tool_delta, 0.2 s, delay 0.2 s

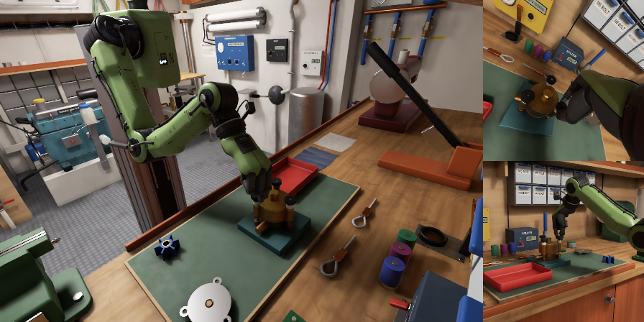R 13 320 428, 0 100 0, 56 0 -83, 8, tips 15 30 124, 15 63 125, 7 44 67, -10 40 59. Camera 1347, -3 48 88, 100 6 0

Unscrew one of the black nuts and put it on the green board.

R501500496499488482492t502521493i503481493m500500496r500501498
